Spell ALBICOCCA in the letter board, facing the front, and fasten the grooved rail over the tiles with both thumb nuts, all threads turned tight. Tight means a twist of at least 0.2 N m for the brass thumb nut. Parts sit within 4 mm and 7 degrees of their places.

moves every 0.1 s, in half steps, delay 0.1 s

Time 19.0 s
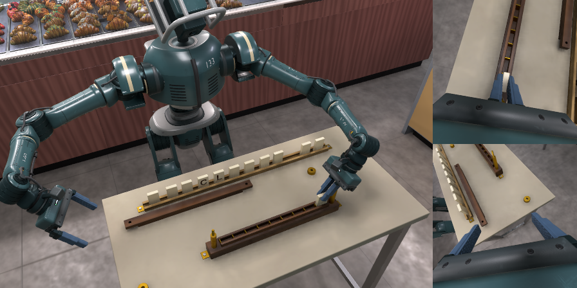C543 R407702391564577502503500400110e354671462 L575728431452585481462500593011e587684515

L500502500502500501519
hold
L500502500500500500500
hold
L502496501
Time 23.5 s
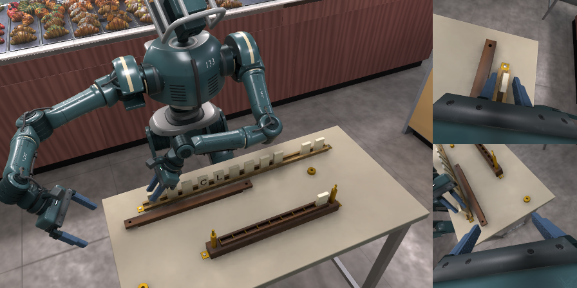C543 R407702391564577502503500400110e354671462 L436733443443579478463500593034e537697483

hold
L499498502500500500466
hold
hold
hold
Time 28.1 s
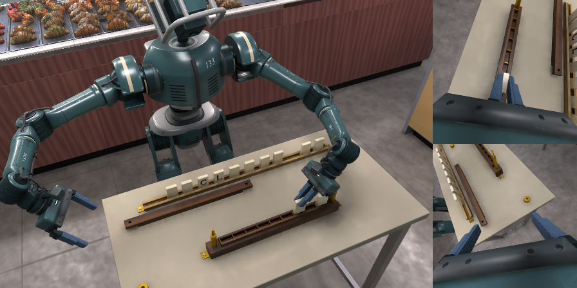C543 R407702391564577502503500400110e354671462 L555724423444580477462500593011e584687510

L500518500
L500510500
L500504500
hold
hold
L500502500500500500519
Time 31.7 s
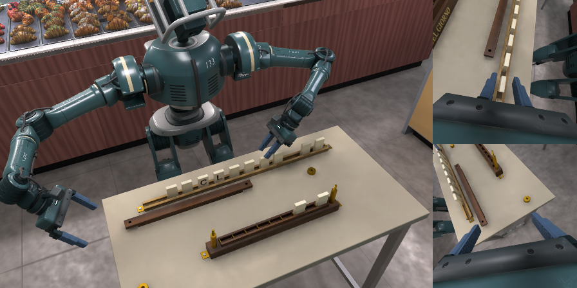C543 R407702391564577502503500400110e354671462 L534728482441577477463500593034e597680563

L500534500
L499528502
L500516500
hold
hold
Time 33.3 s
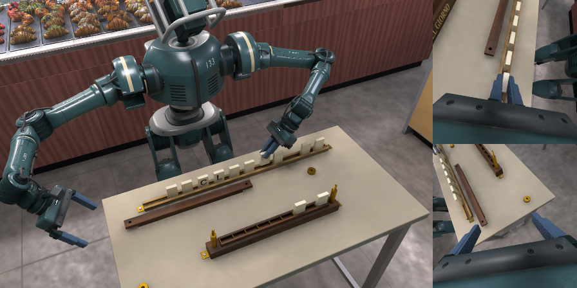C543 R407702391564577502503500400110e354671462 L534726481442578476462500593011e597680563

L506428449
L511452418
L513472400
L514484394
L514488394
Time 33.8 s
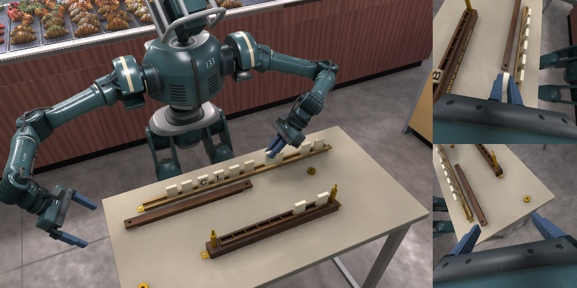C543 R407702391564577502503500400110e354671462 L537711459441578477463500593011e596684541

L514490394
L515490392
L517490393
L523494394
L528498402
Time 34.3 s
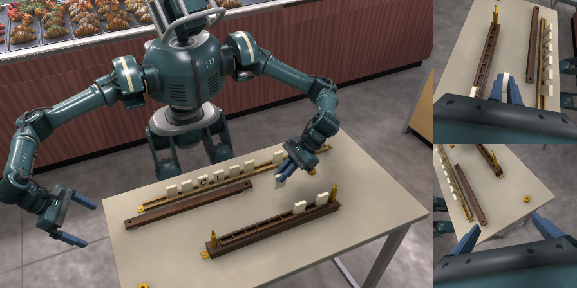C543 R407702391564577502503500400110e354671462 L540708433441578477463499593011e589685519

L524508428
L519516455
L513514480
L506506494
L501502498
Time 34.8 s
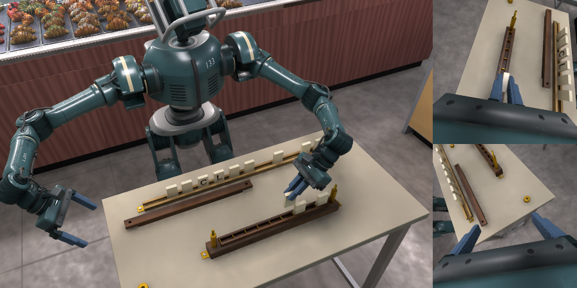C543 R407702391564577502503500400110e354671462 L545711419442578476462500593011e581683506

hold
hold
hold
L499510502
L501520503
L502534501
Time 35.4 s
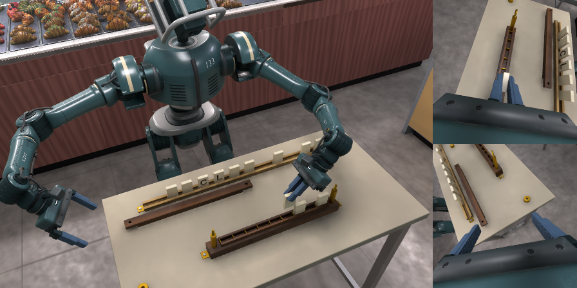C543 R407702391564577502503500400110e354671462 L545712419442578476462500593011e581684506

L501544498
L500548500
L500542500
L500534500
L500524500
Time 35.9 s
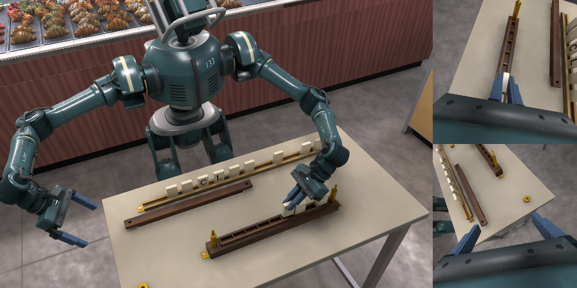C543 R407702391564577503503500400110e354671462 L545724419442578476462500593011e580689507

L500520500
L500524500
hold
hold
L500502500500500500519
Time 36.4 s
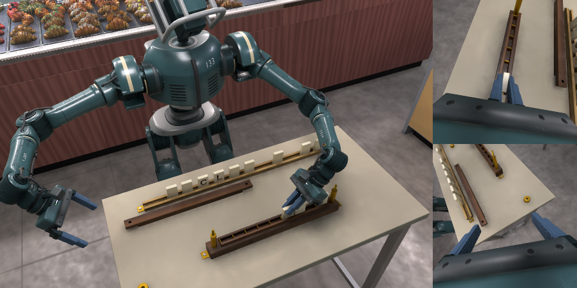C543 R407702391564577502503500400110e354671462 L545728419442578476462500593011e580690507

hold
hold
hold
L500498500
hold
L500496500
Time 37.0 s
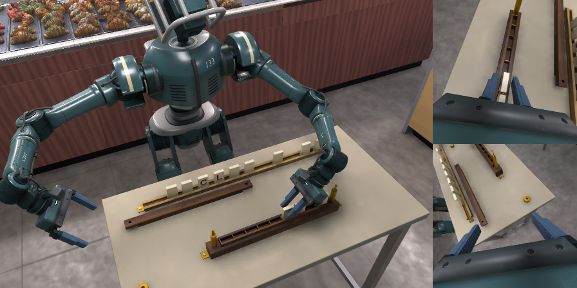C543 R407702391564577502503500400110e354671462 L545728419442578476462500593030e580691507

L500478500
L501456503
L507444516
L518446532500500500504
L531462557
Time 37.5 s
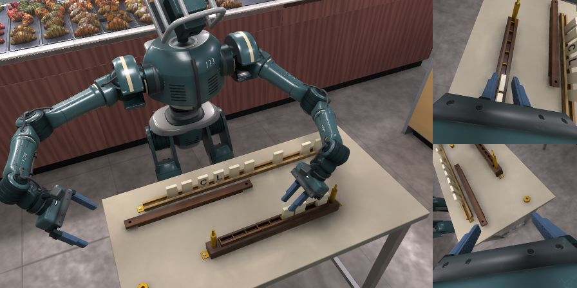C543 R407702391564577503503500400110e354671462 L546718421442578476462500593030e583687510

L540486579
L544500589
L546504590501502503500
L546506590
L546506590e528484595
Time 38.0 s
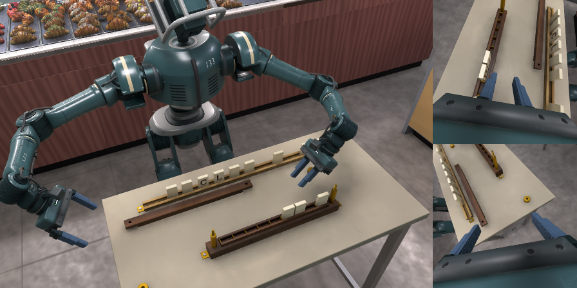C543 R407702391564577503503501400110e354671462 L558715443441577476462500593034e594686533

L543506590
L546506590
L546506590
L544506589
L544504589499500502500
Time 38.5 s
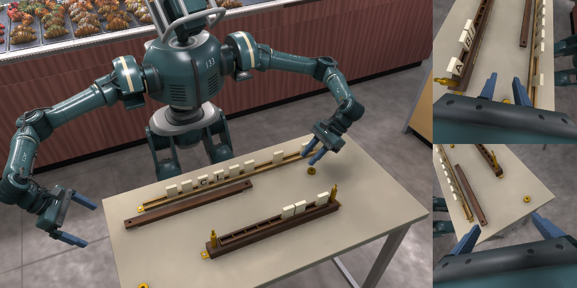C543 R407702391564577503503501400110e354671462 L570717468441577476463500593034e598678559

L545506587
L547506588
L544506589
L543508586
L542514580
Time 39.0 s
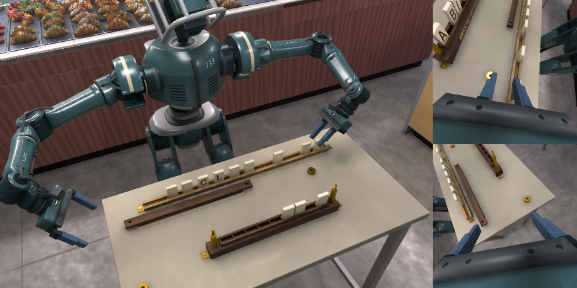C543 R407702391564577503503500400110e354671462 L582719490441577476462500593034e596666576

L531520560
L518522535
L508516517
hold
hold
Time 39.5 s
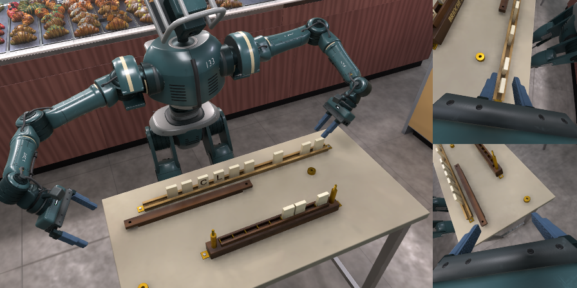C543 R407702391564577503503500400110e354671462 L589723504440577476463500593034e592658583

hold
L500514500
L502530501
L502538501
L500540500
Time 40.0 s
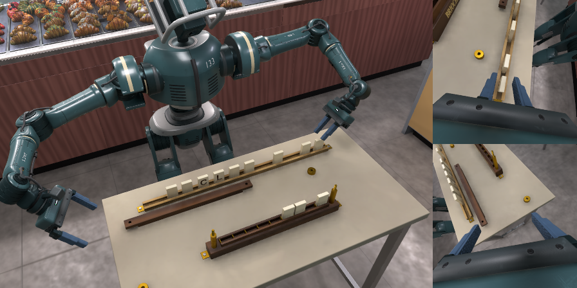C543 R407702391564577502503500400110e354671462 L589727504440577476463500593034e593659582

L500536500
L502528501
L500514500
hold
L500500500
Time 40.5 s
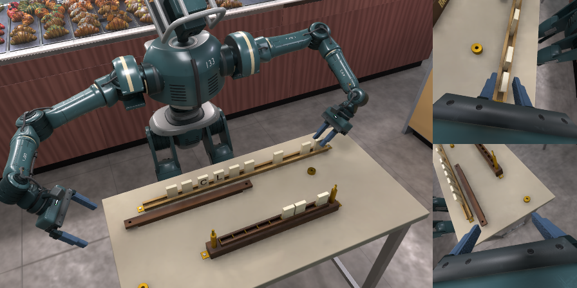C543 R407702391564577502503500400110e354671462 L589734504440577476463500593034e594662580

L500500500500500500466
hold
hold
hold
hold
hold
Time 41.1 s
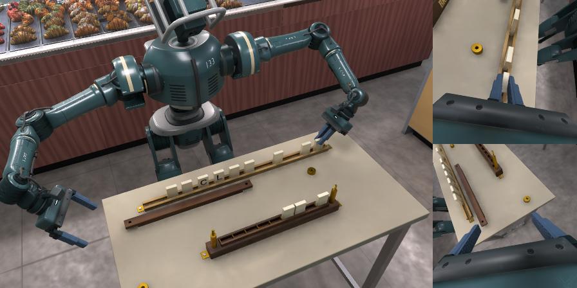C543 R407702391564577503503500400110e354671462 L589734504440577476463500593011e594662580

L500496500
L500476500
L500452500
L496428495
L488414485
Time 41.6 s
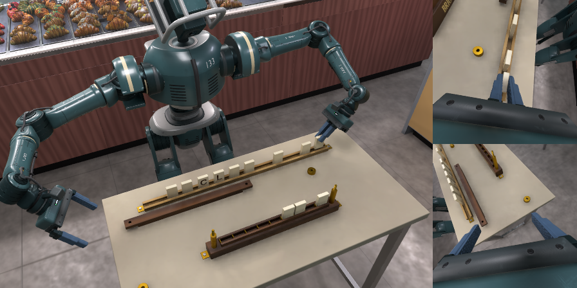C543 R407702391564577503503500400110e354671462 L589729504440577476463500593011e593660582

L469430462
L454454438
L443476422
L440488415
L437494416
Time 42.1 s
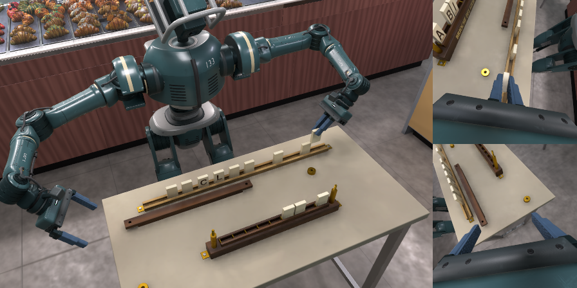C543 R407702391564577502503500400110e354671462 L580713492440577476463500593011e595664578

L437494416e514554421
L438494414
L438494414
L437496416
L438494414
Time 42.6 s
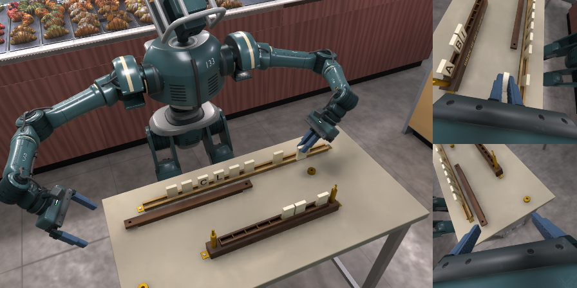C543 R407702391564577502503500400110e354671462 L560711466440577476463500593011e598682551

L437492416
L437492416
L438494414
L438494414
L441494414
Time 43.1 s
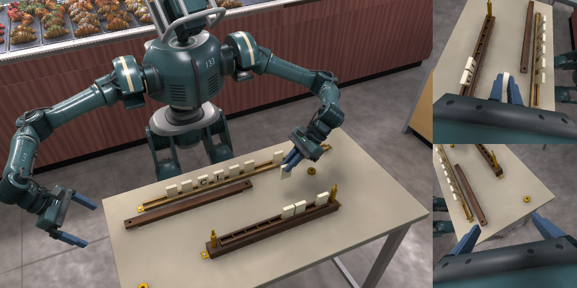C543 R407702391564577502503500400110e354671462 L543710442440577476463500593011e591687524

L449494412
L472496409
L493500413
L508508434
L514514459
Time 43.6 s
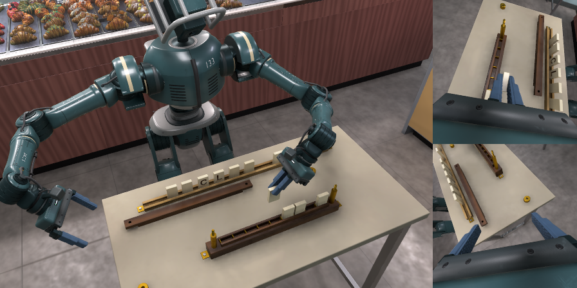C543 R407702391564577502503500400110e354671462 L534709419440577476463500593011e578685503

L512512481
hold
L503502499
hold
hold
hold
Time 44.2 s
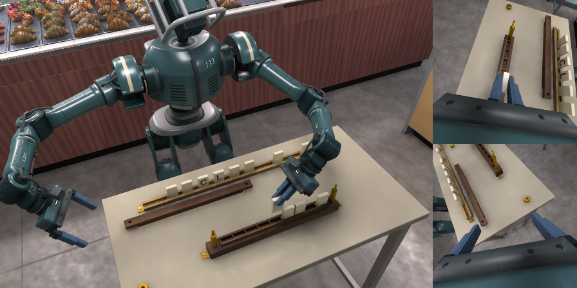C543 R407702391564577502503500400110e354671462 L535711415441577476463500593011e577685501

L502508501
L502520501
L502534501
L502544501
L500546500
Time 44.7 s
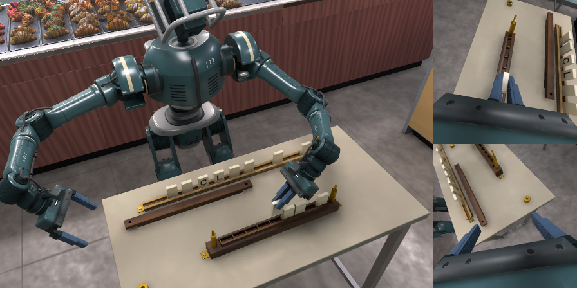C543 R407702391564577503503500400110e354671462 L536716415441577476463500593011e577687502

L500542500500498500500
L500534500
L500524500
L500520500
L500520500
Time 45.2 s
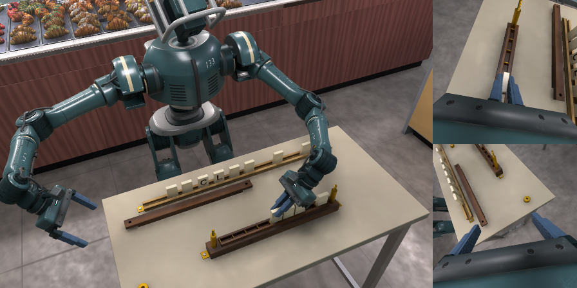C543 R407702391564577502503500400110e354671462 L536726415441577475462500592011e576691503

hold
L500502500
hold
hold
L500502500500500500519
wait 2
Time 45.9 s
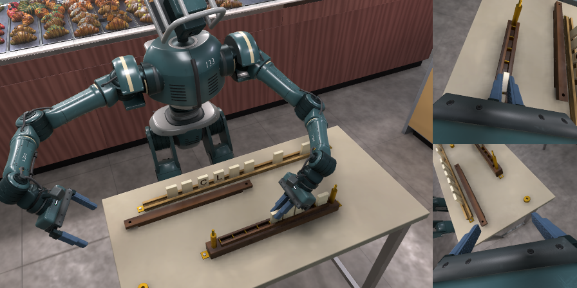C543 R407702391564577502503500400110e354671462 L536728415441577475462500592020e576692503

hold
hold
hold
L500486500
L500466500
L501450510500500500504
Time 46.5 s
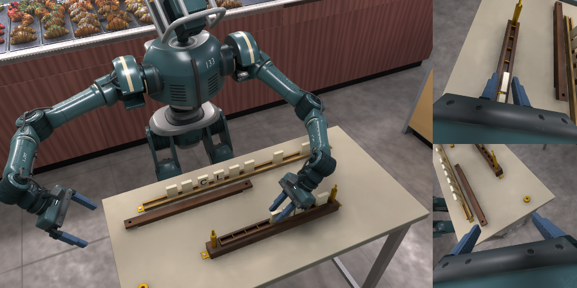C543 R407702391564577503503500400110e354671462 L536726415441577475462500592030e576691503

L503444525
L507454549
L512476576
L516494592
L516504599
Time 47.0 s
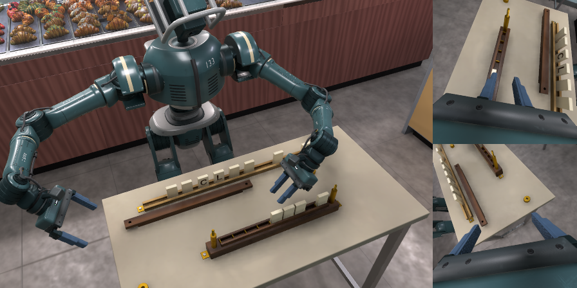C543 R407702391564577503503501400110e354671462 L537715425441577475462501592034e584689512

L514508598499502502500
L514508598
L516508599
L515508601
L513508600
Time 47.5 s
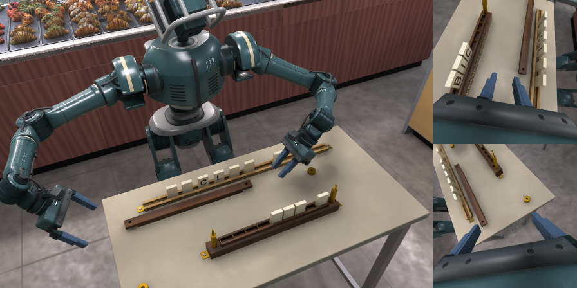C543 R407702391564577503503501400110e354671462 L542717453440576475462501592034e594689538

L514508598501502503500
L515510597
L515512594
L512518578
L509522550
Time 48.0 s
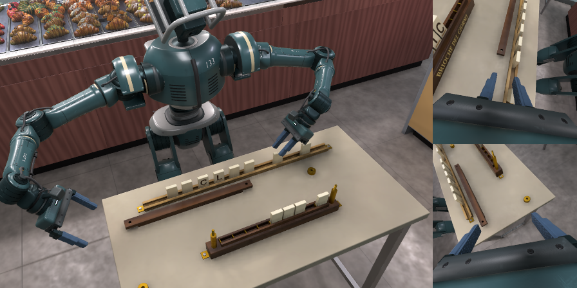C543 R407702391564577503503500400110e354671462 L546720482439575475462501593034e597673571

L505520526
L501510510
L501504503
hold
hold
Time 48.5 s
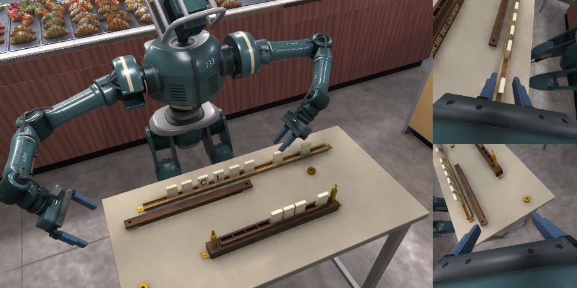C543 R407702391564577503503500400110e354671462 L547723487439575475463500593034e596670574

hold
L500514500
L500530500
L500536500
L500538500500498500500
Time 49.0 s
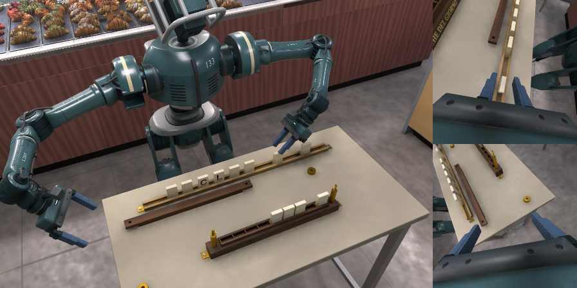C543 R407702391564577502503500400110e354671462 L547728487439575475463500593034e596671573

L500534500
L500526500
L500514500
L500506500
hold
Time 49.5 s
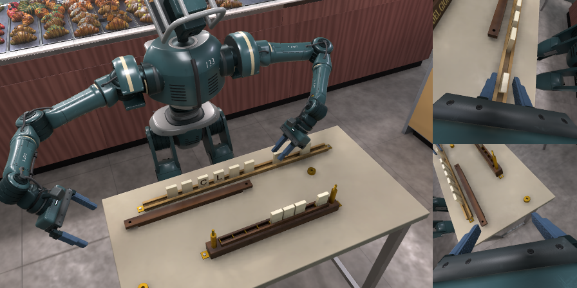C543 R407702391564577502503500400110e354671462 L547734487439575475462500593034e596673572

L502500501500500500466
hold
L500500500
hold
hold
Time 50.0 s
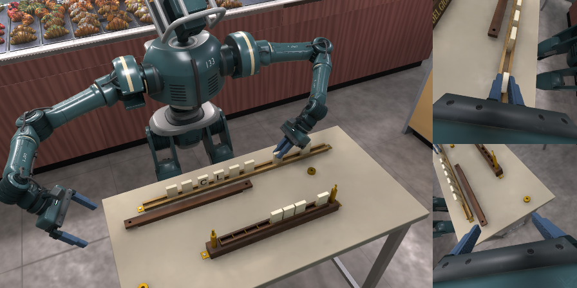C543 R407702391564577502503500400110e354671462 L547734487439575475462500593011e596673572

hold
L500496500
L500476500
L501454498
L498430496
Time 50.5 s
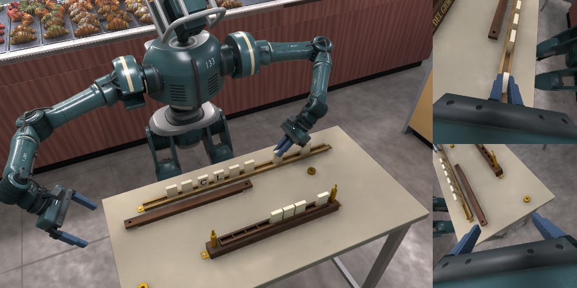C543 R407702391564577503503500400110e354671462 L547730487439575475462500592011e596672573

L492416486
L483428459
L473452434e510552424
L467472416
L464484407
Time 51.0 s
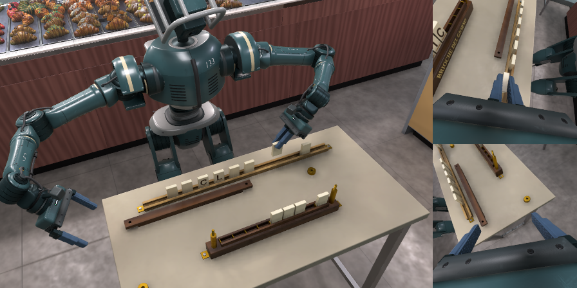C543 R407702391564577502503500400110e354671462 L542713474439575475462500593011e598679559

L461492403
L463492404
L462492406
L462492406
L462492406
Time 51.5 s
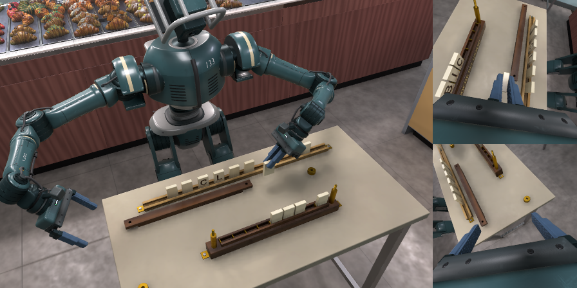C543 R407702391564577502503500400110e354671462 L531710448439575475462500593011e592689529

L463492404
L468492404
L473492403
L489496404
L507500410
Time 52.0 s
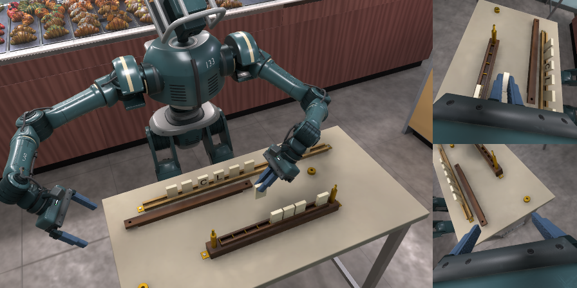C543 R407702391564577502503500400110e354671462 L523708421439576476463500593011e578687504

L515508434
L515514460
L512512481
hold
hold
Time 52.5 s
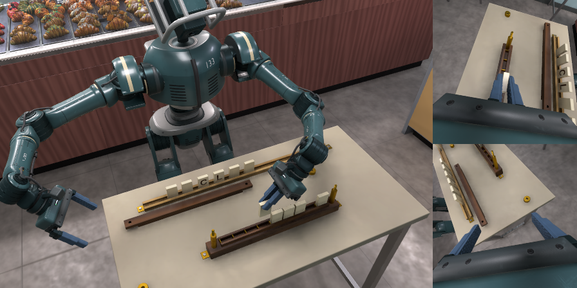C543 R407702391564577502503500400110e354671462 L526711411440576475462501593011e573685497

hold
hold
L500510500
L502522501
L502536501500502500500
L503544499
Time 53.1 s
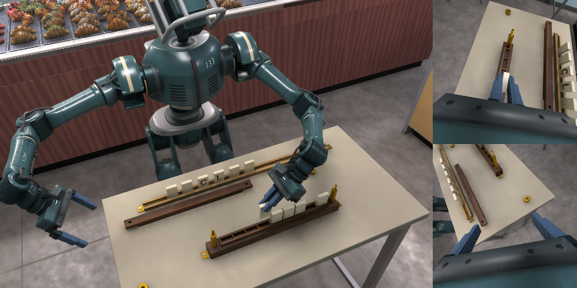C543 R407702391564577502503500400110e354671462 L526714411440576475462501593011e573687497

L500546500
L500542500
L500534500
L500524500
L500520500
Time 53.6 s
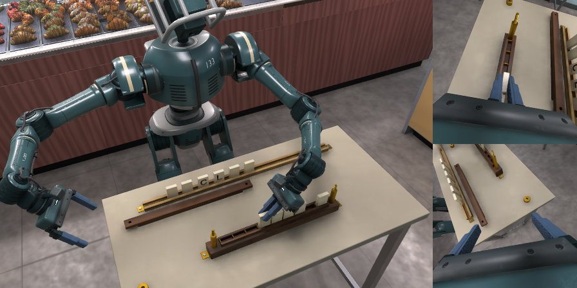C543 R407702391564577502503500400110e354671462 L526725411439576475463501593011e571692499

L501522498
L500512500
hold
hold
L501502498500500500519
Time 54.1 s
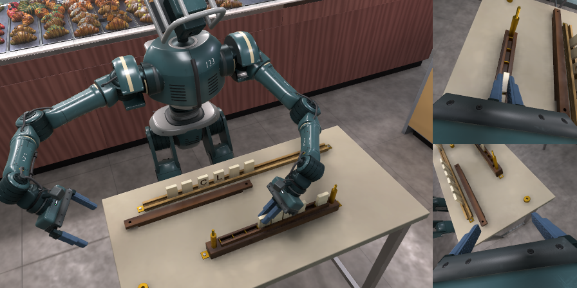C543 R407702391564577502503500400110e354671462 L526727411439576475463501593011e571693499

hold
hold
hold
L499496502
L500476500
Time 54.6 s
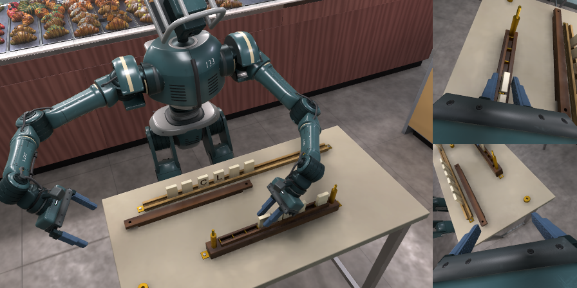C543 R407702391564577503503500400110e354671462 L526728411439576475463501593030e571693499

L501454503500500500504
L497444520
L495448542
L493466568
L490488592
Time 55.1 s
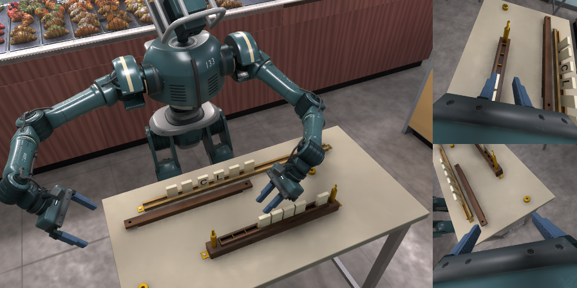C543 R407702391564577503503501400110e354671462 L525715420439576475463501593034e578690505

L489502601502500501500
L488508603
L488510603
L488508603
L489508604
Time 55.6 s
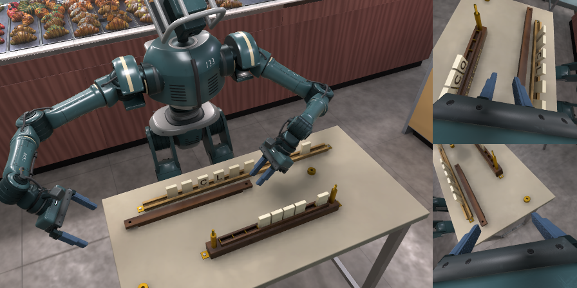C543 R407702391564577503503501400110e354671462 L522716448439575475462501593034e590693527

L489510604
L489514601
L489516594
L493520568
L495524542
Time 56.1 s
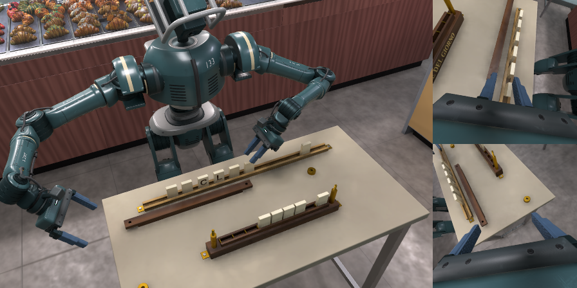C543 R407702391564577503503500400110e354671462 L519720472439575475462500593034e595690546

L497518520
L499508506500500500500
hold
hold
L500514500
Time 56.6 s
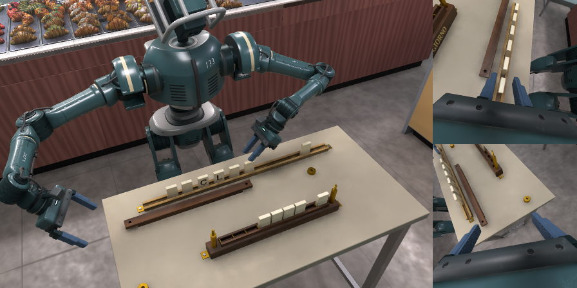C543 R407702391564577503503500400110e354671462 L519723476439575475462500593034e596689551

L500530500
L502536501
L503536499
L501534498
L500528500
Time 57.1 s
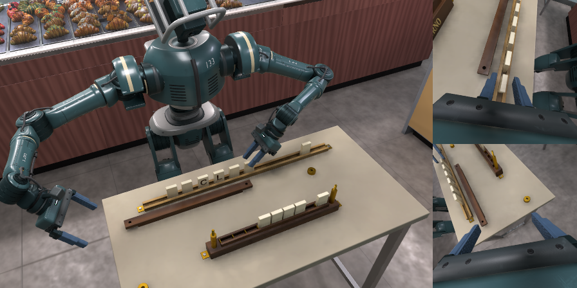C543 R407702391564577502503500400110e354671462 L519732476439575475463500593034e595692552

L500516500
hold
hold
L500500500501500498466
hold
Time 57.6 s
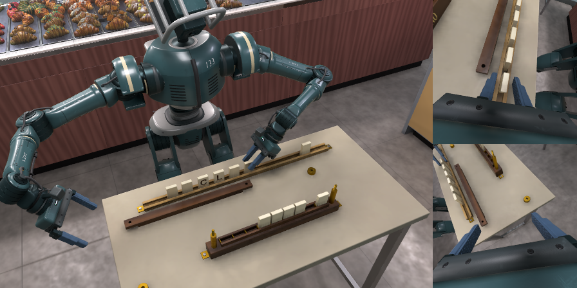C543 R407702391564577502503500400110e354671462 L519734476439575475462500593031e594693552

hold
hold
hold
hold
L500496500
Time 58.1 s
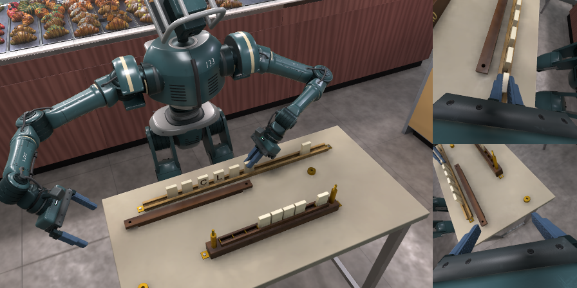C543 R407702391564577502503500400110e354671462 L519734476439575475462500593011e594693552

L500476500
L500454500
L500430496
L498416485
L493428458e500492443
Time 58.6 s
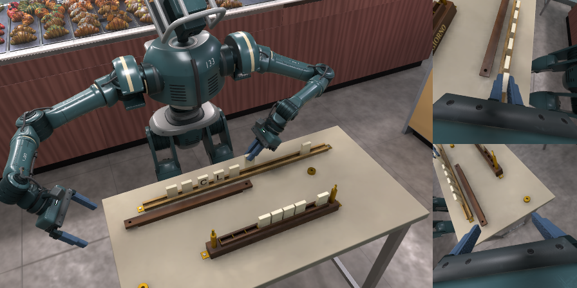C543 R407702391564577502503500400110e354671462 L519719474439576475462500593011e595689549

L489450430
L488470410
L486484402
L487490400
L488490398
